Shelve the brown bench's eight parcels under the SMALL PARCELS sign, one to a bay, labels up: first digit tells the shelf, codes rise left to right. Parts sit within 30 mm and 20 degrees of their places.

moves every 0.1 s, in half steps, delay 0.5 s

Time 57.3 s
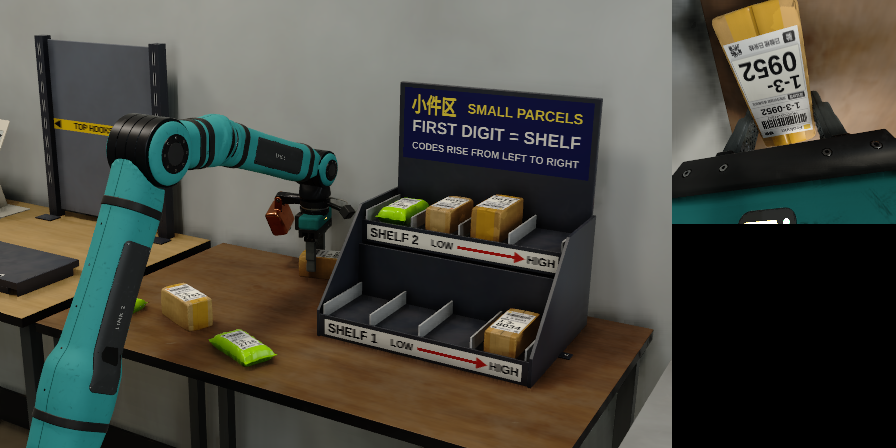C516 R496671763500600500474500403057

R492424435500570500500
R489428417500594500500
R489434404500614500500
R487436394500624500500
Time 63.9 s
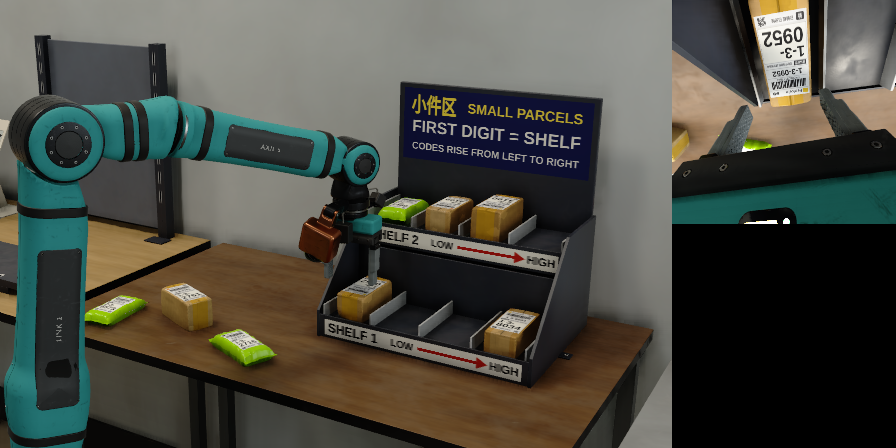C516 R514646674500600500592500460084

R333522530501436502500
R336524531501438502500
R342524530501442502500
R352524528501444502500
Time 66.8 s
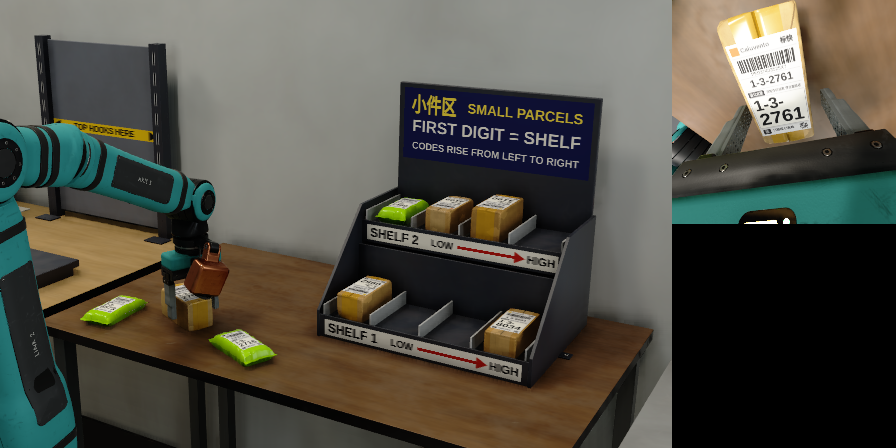C516 R437669687500600500579500562080

R499472498
R499446498
R503428497
R523418487500506500500
R546422475500514500500
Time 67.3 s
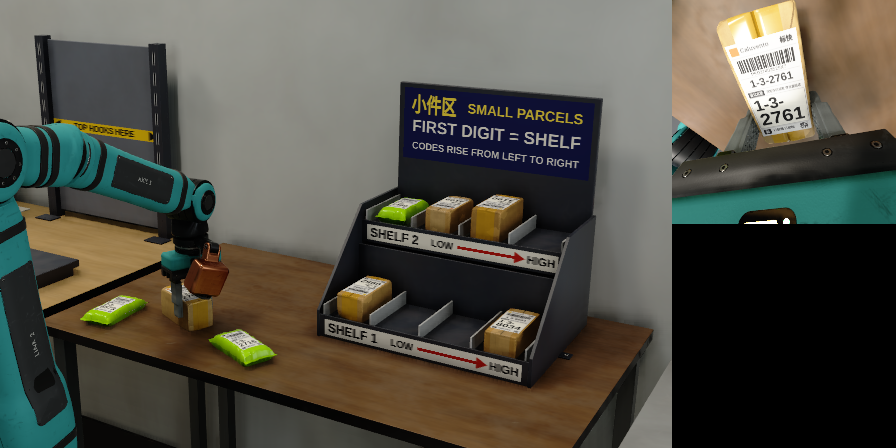C516 R437669686500600500579500561055

R575432461500522500500
R596438450500526500500
R614444441500530500500
R627448435499534498500
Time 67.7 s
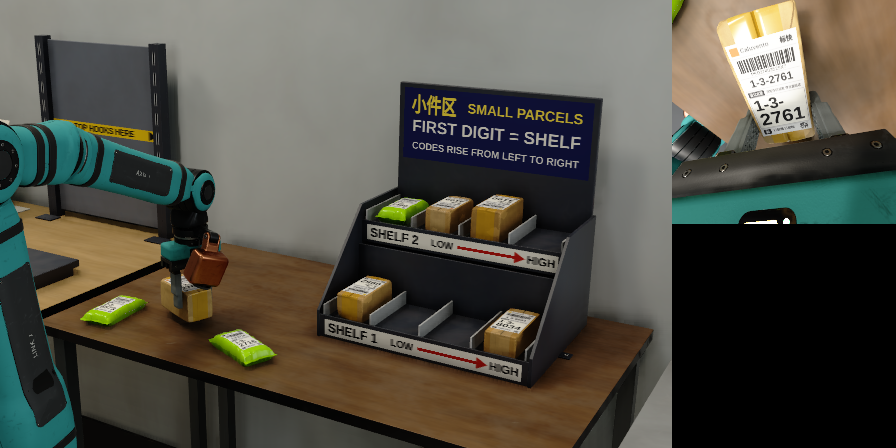C516 R437662686500600500579500561055

R636454431499538498500
R644456430499540498500
R650462429499540498500
R655466431499542498500
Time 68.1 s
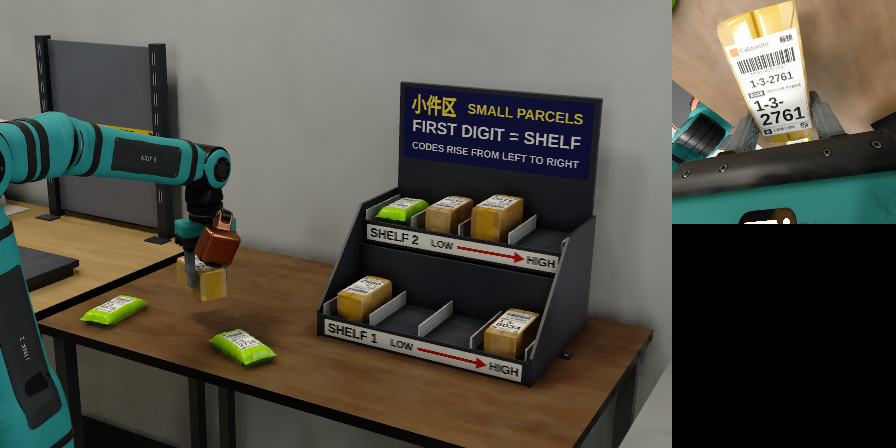C516 R447650681499600500585500553055

R660474436497542499500
R664482440497544499500
R670494449497546499500
R673504456499546498500
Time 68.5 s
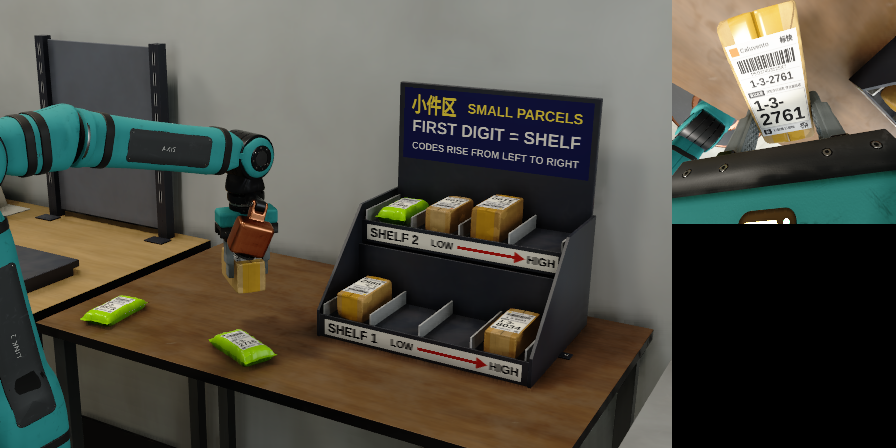C516 R469642671499600501594501535055

R676514466499548498500
R675522473499546498500
R671528479499546498500
R664534484499544498500
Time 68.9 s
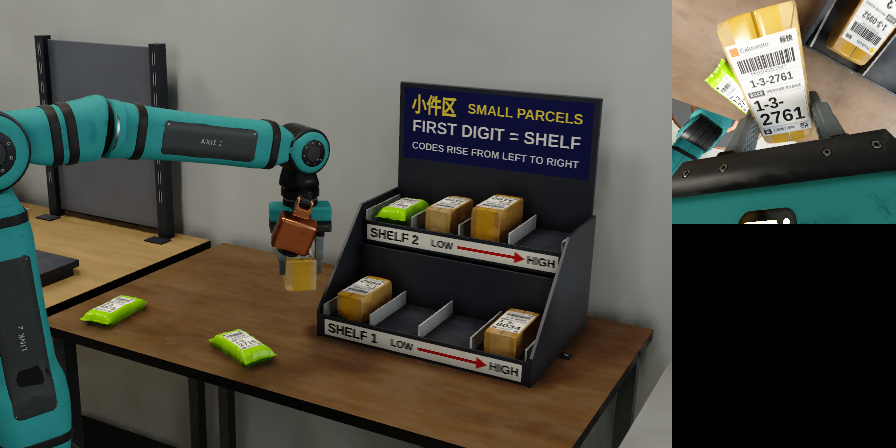C516 R495638660499600501599501511055

R654536487499542498500
R641536491499538498500
R618530492499532498500
R592524495499526498500
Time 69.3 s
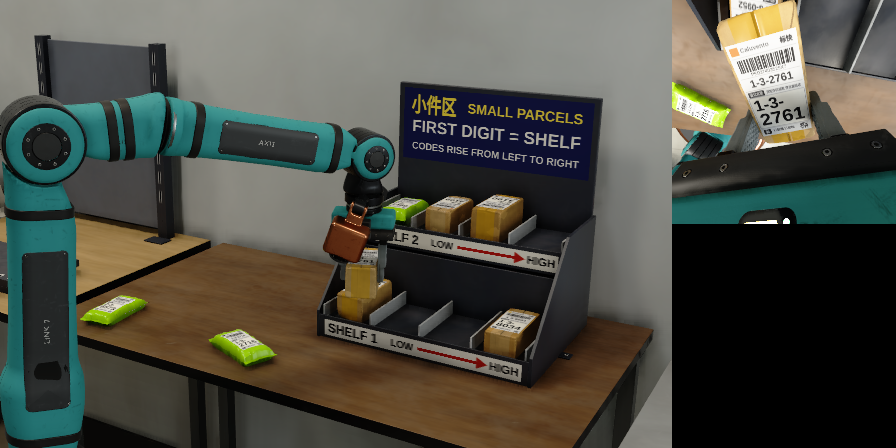C516 R524639653499600500599501484055

R556514497501518497500
R524506500
R504500500
hold
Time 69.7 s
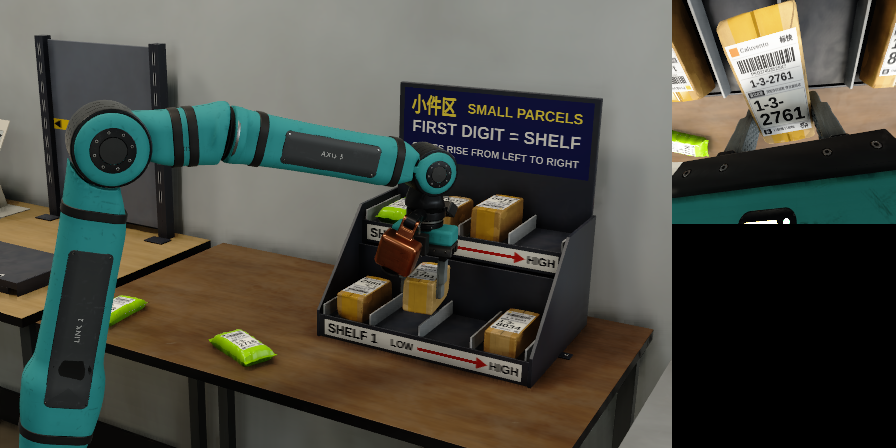C516 R551645651499600500592501460055

hold
R498510501
R499522503500498500500
R499538503
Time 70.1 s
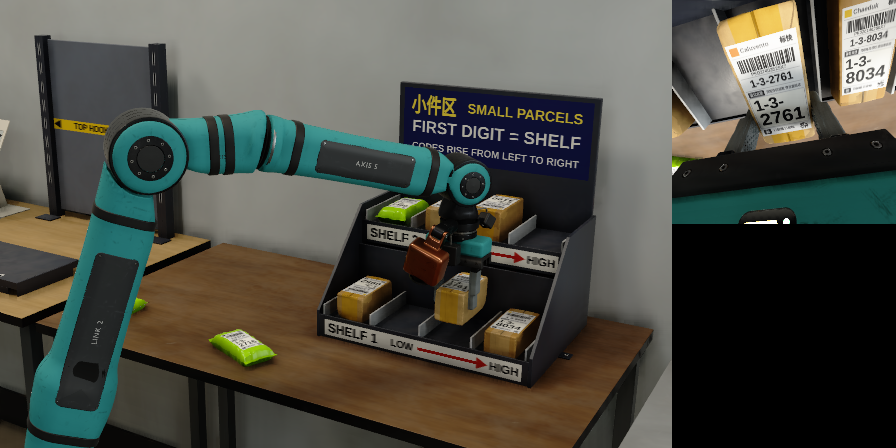C516 R563649650499600500586501449055

R498546501
R496542500
R496530500
R496514502
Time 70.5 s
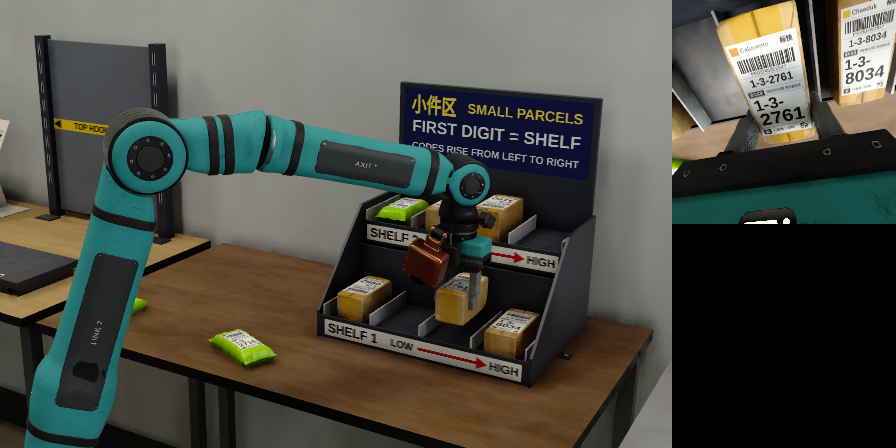C516 R563649650500600500586500449055

R498504501
hold
hold
R497498499500500500514
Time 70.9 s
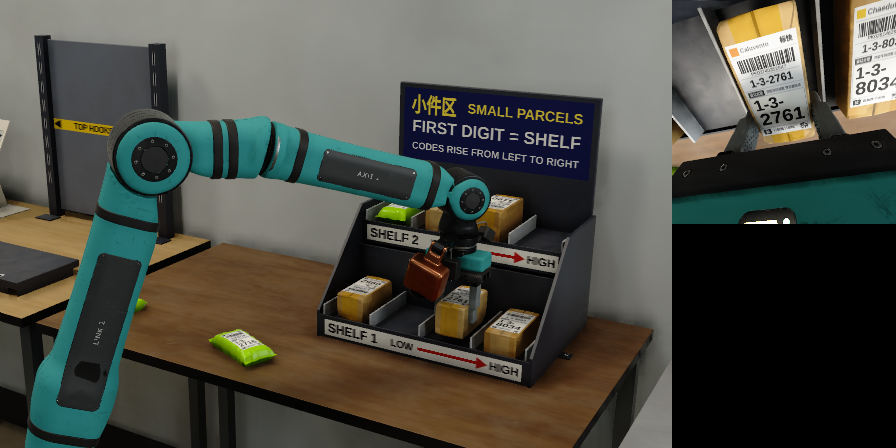C516 R563657650500600500587500450055

R497498499500500500506
hold
hold
R497496499
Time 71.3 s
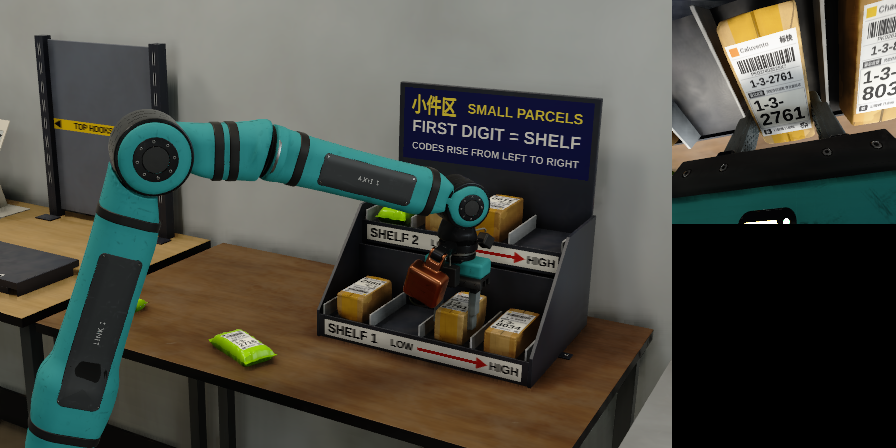C516 R563659651500600500587500450055

R497484499
R498468501
R498442501
R494426501499498498500
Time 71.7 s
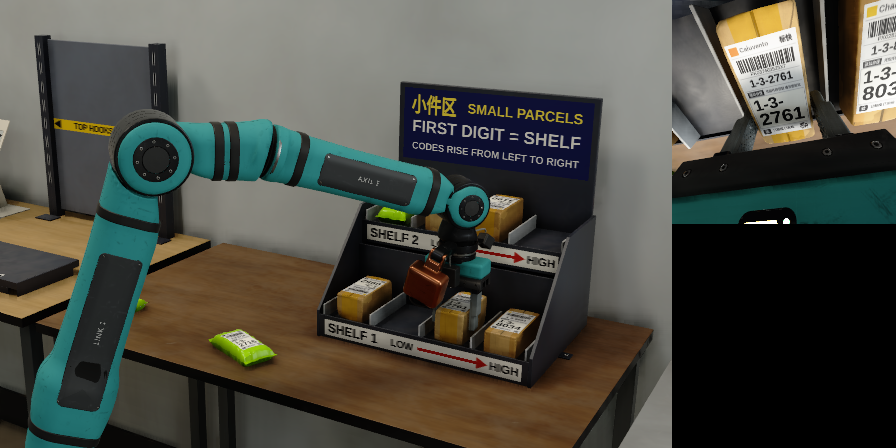C516 R563659651500600500587501450061

R474426496499490498500
R448438493500480500535
R413460492500468500500
R384480492500458500500
R356500493500450500500
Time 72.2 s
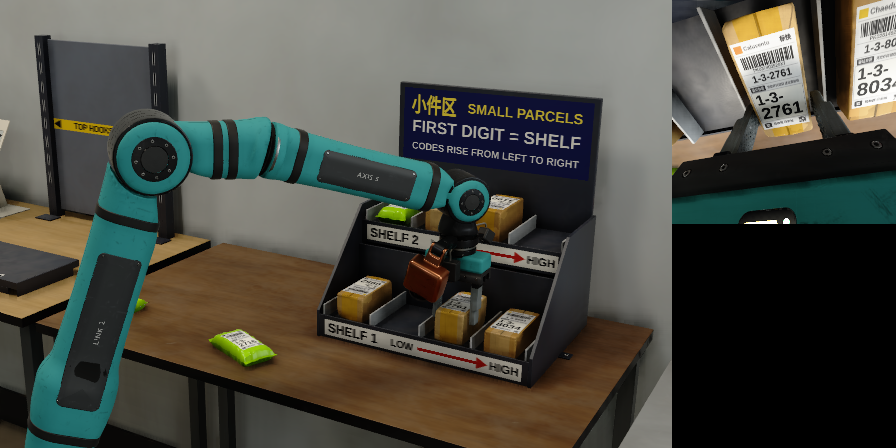C516 R563655651500600500587501450061

R340514492500444500500
R331526491500442500500
R325532492500440500500
R325538492500440500500
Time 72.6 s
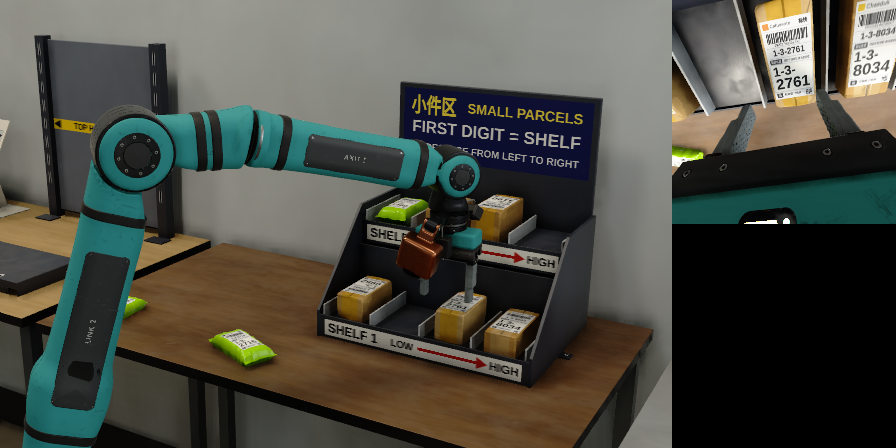C516 R557645650500600500591500458085

R323540493501438502500
R325542492499440503500
R328542493499440503500
R336542492500444500500
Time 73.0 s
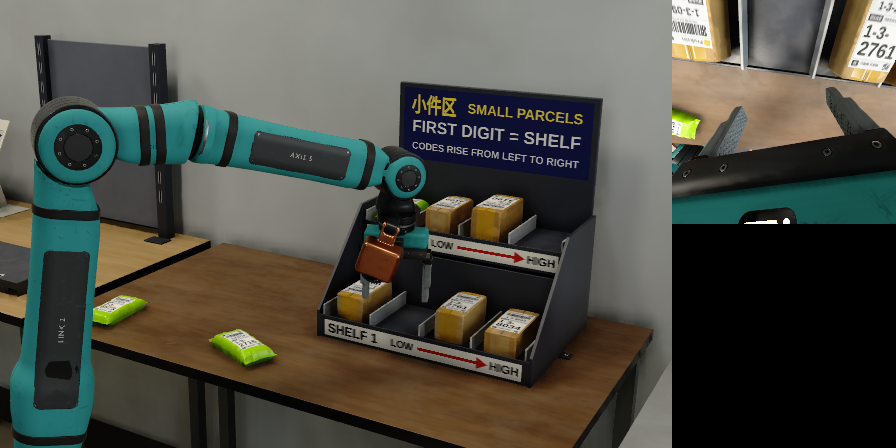C516 R532647649500600500599500488096

R347540493500448500500
R372534495500456500500
R401526495501464502500
R441516496501478502500
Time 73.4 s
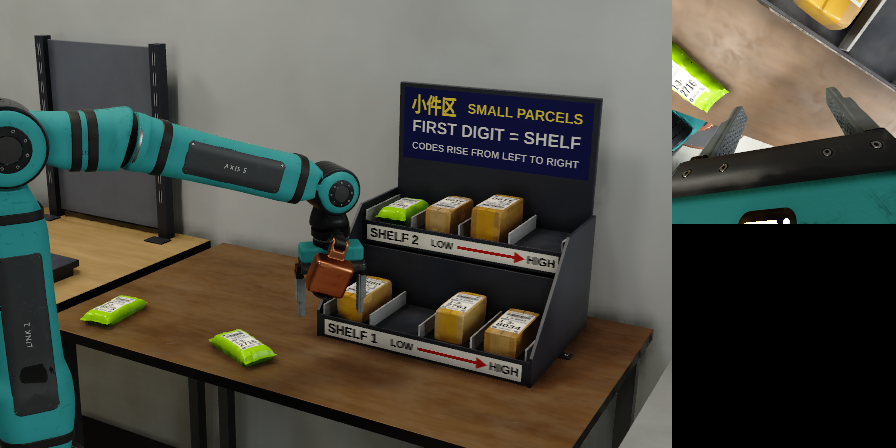C516 R503654648500600500597500523096

hold
R491500500
hold
hold
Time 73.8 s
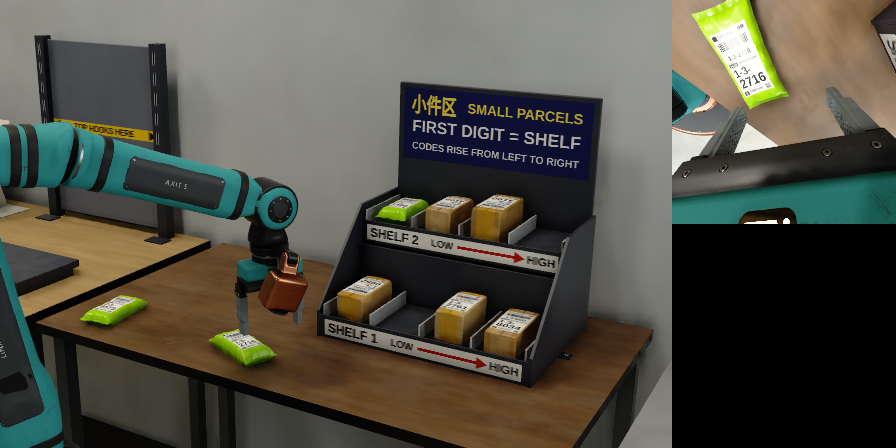C516 R477661647501600500585500552096

R500510500
R500526500
R500544500
R500554500
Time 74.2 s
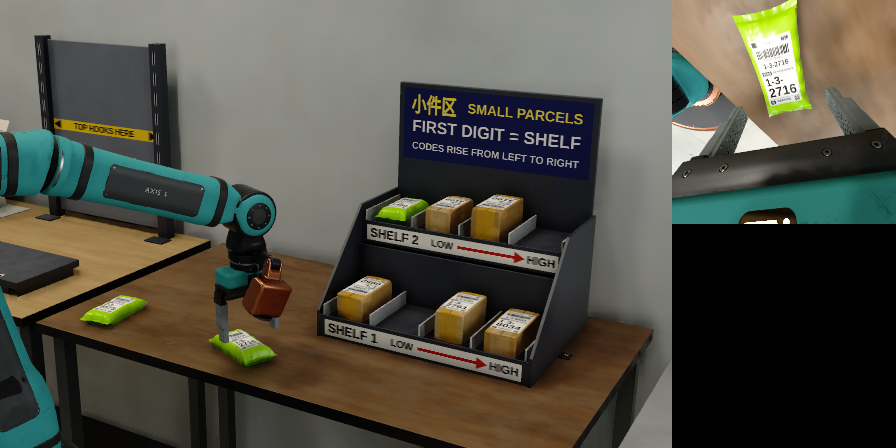C516 R469663646500600500580500560096

R499550498
R497540499
R497522499
hold
R499502498
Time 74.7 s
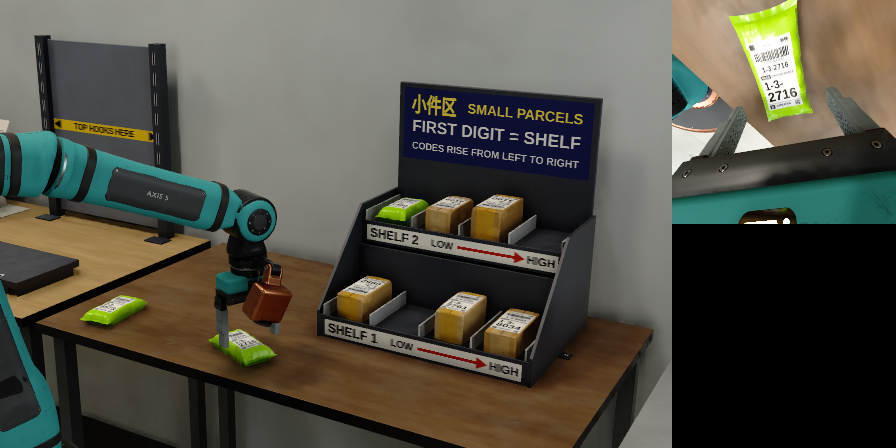C516 R469667647500600500580500560096

hold
hold
hold
R500498500500498500460
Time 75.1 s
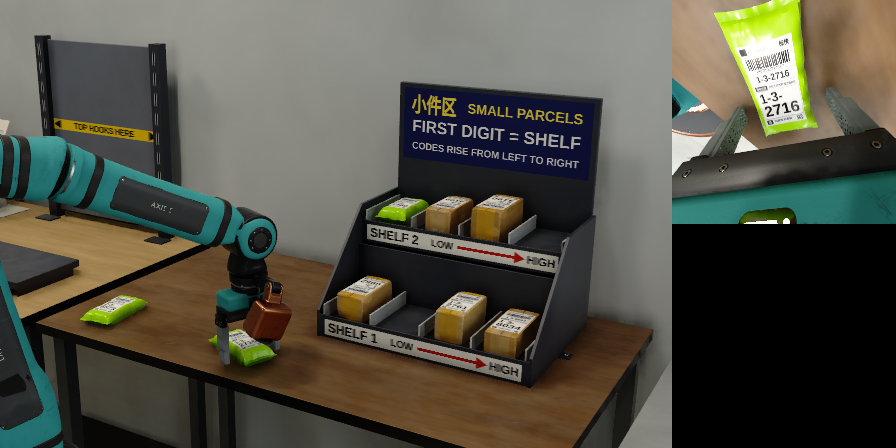C516 R469674647500600500580500560096

R500498500500498500460
R500498500500500500460
R497498499500500500460
R497498499500500500490
R497498499500500500490
R499496498500500500490
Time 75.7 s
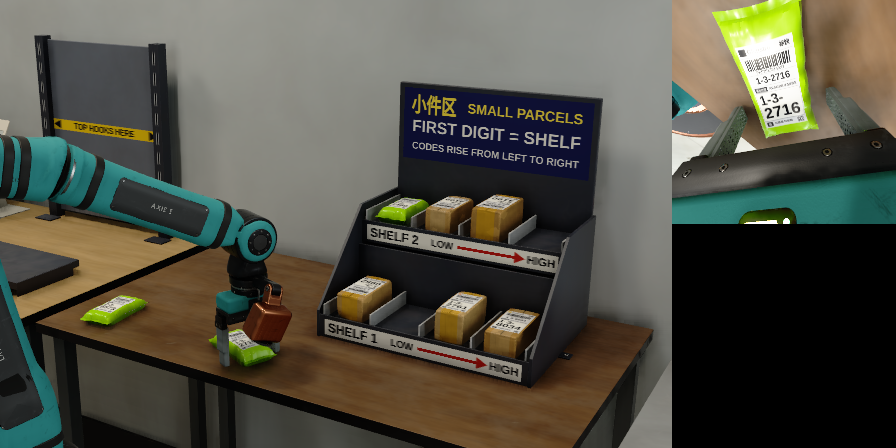C516 R469675647500600500580500560095

R499486498
R499472498
R499448498
R502428499500502500500
R526414504500514500500
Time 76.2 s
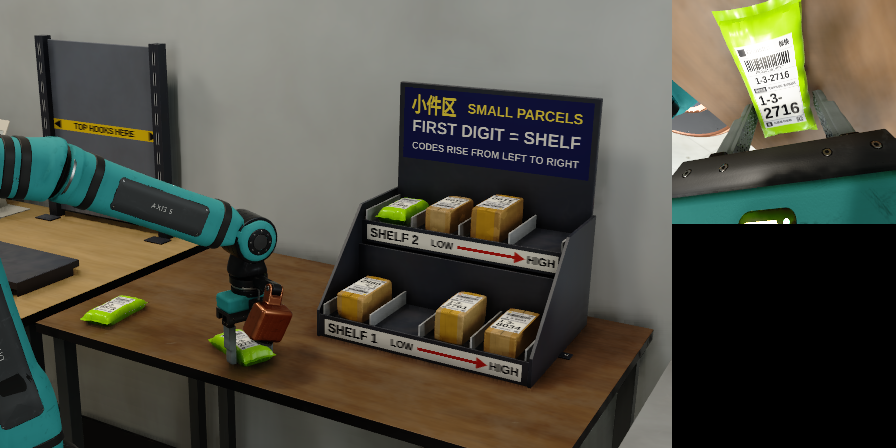C516 R469675647500600500579500561068

R553414506500528500500
R591418511500544500500
R618424512500556500500
R639430516500564500500
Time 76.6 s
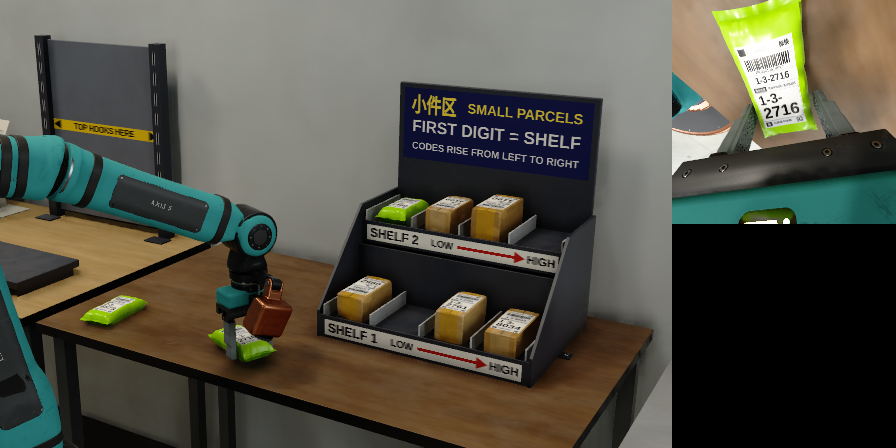C516 R469671647500600500579500561068

R654436520500570500500
R662448523500574500500
R666462527499576498500
R664480531499574498500
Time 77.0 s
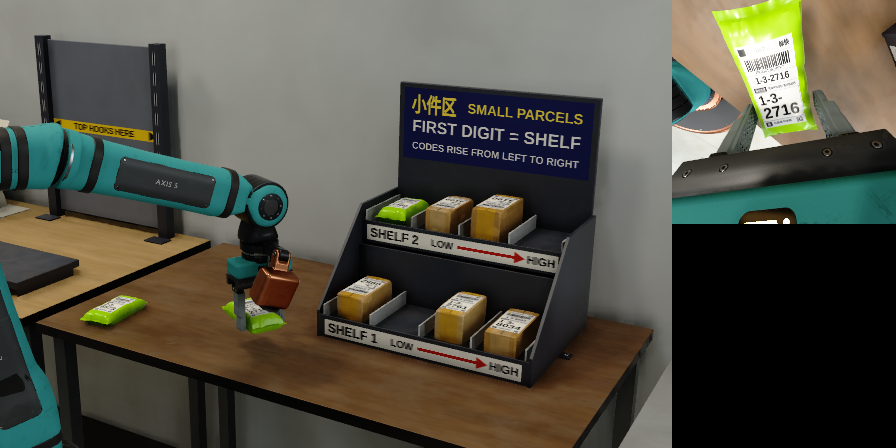C516 R477657648500600500587500550068

R657498536499572498500
R640520542501564497500
R621538544501556497500
R587552541501542497500
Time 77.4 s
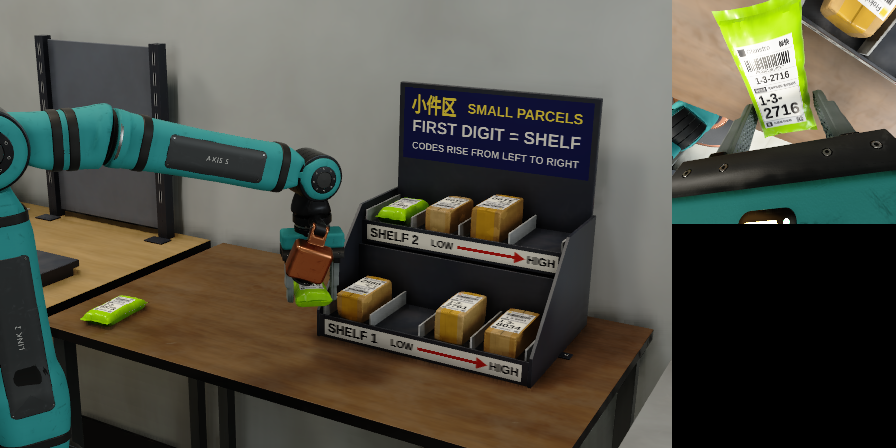C516 R501646651499600500599501513068

R559554537502532499500
R529540524
R510518513
hold
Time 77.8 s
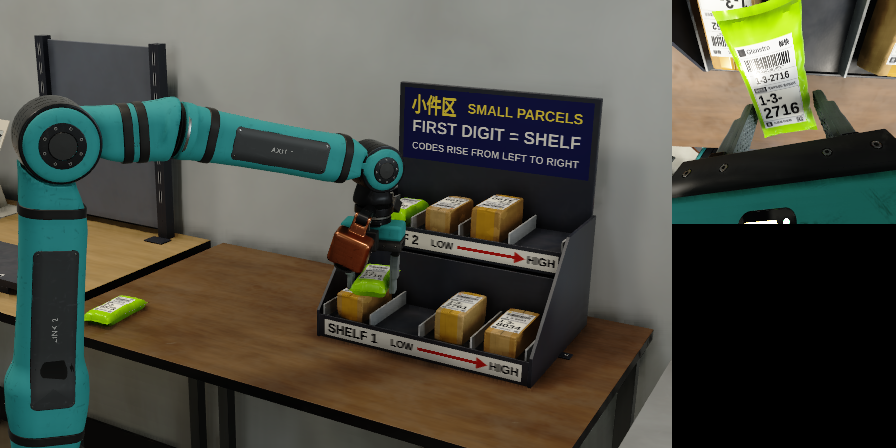C516 R528645656499600500596501471068

hold
hold
R497510499
R496524500500502500500
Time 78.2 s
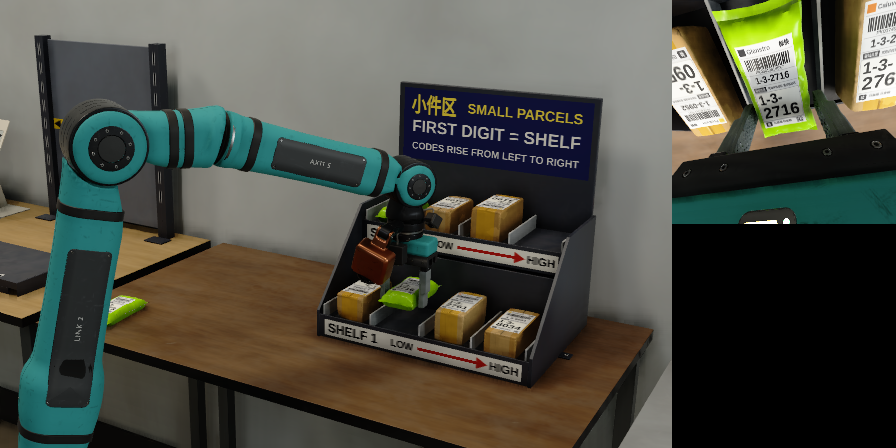C516 R541654663500600500587500451068

R496540500
R496546500
R498542501
R498530501
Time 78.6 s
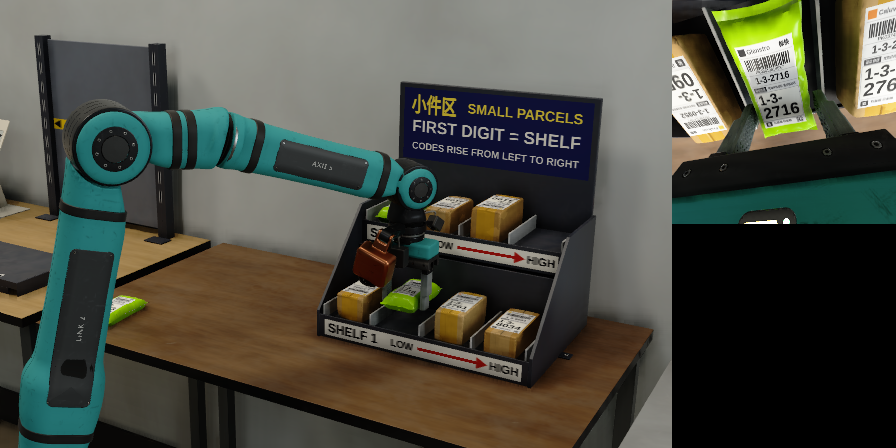C516 R541655663500600501587500451068

R497516499
R497506499
hold
hold
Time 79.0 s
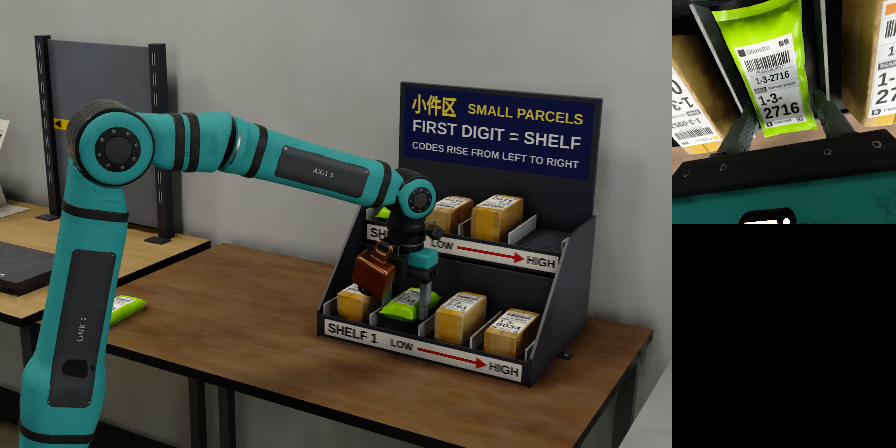C516 R541660663500600500586501450068

R498498501500500500514
R498498501500500500506
hold
hold
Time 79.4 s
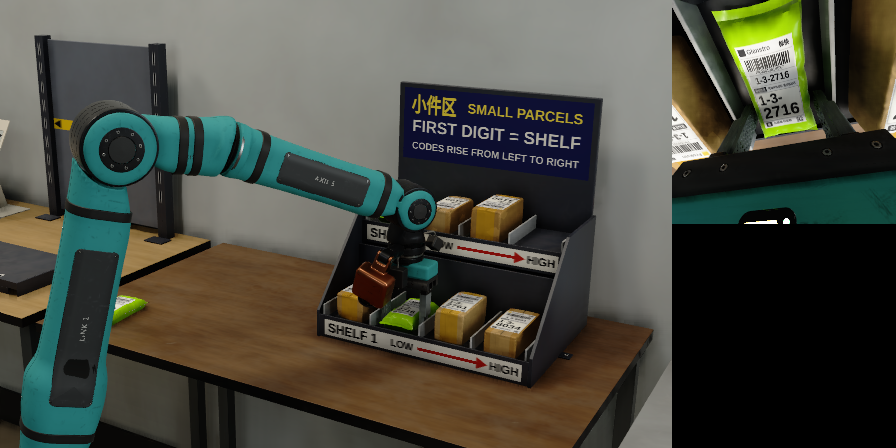C516 R541665663500600500586500450068

R497496499
R497484499
R497468499
R497444499
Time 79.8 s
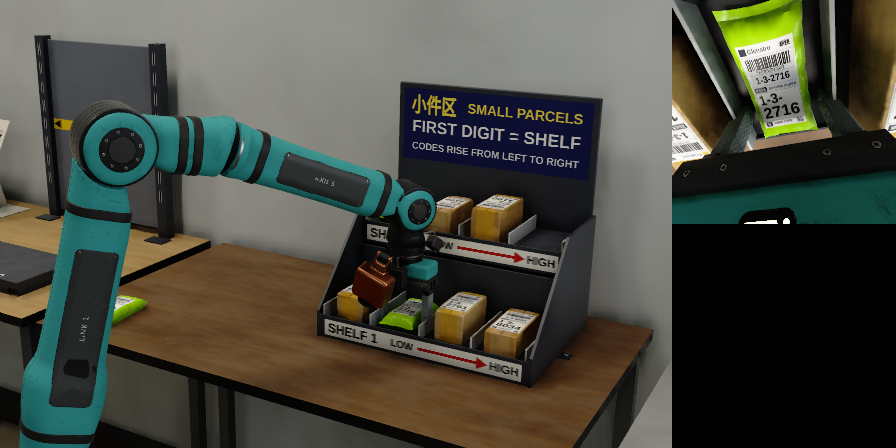C516 R541665663500600500586500450077

R496426500499498498500
R489414496499488498500
R478414495500476500523
R454426497500460500500
